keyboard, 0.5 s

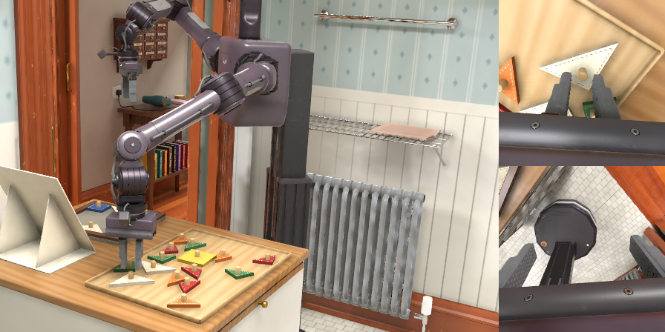R -391 344 2187, 4 100 -2, -36 4 93, 110. L -252 628 1437, 0 100 0, -99 0 10, 24. Base. Camera 682, 1 25 97, 100 -5 0

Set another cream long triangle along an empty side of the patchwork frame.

L> a1 f20
